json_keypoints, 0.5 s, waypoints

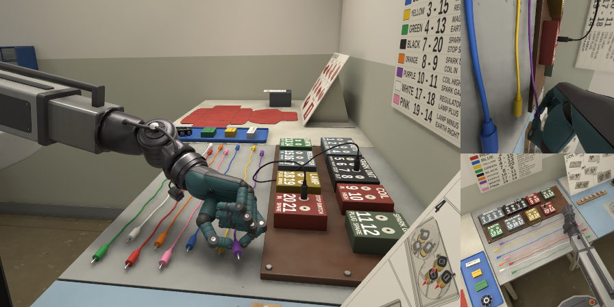R 756 -181 30, 25 -78 -57, 96 28 5, 0, tips 17 36 104, 19 59 105, 6 32 76, -8 29 69, -17 31 60. Base. Camera 840 -609 314, -20 93 -30, 98 20 -2
{"arm": {"points": [725.3, -87.2, 98.1, 746.0, -183.9, 29.3, 765.2, -178.3, 30.2], "thumb": [17.2, 36.5, 103.9], "index": [18.7, 59.1, 104.5], "middle": [6.5, 32.5, 75.6], "ring": [-8.2, 28.9, 68.9], "little": [-16.7, 30.8, 60.0]}, "base": [0.0, 0.0, 0.000]}

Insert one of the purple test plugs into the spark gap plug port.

{"arm": {"points": [738.1, -87.9, 107.5, 756.4, -179.3, 31.3, 776.0, -174.3, 32.8], "thumb": [17.2, 38.3, 102.6], "index": [19.0, 56.0, 103.3], "middle": [6.5, 33.0, 76.4], "ring": [-8.4, 28.3, 67.6], "little": [-16.9, 31.0, 62.4]}, "base": [-0.1, -0.2, 0.000]}
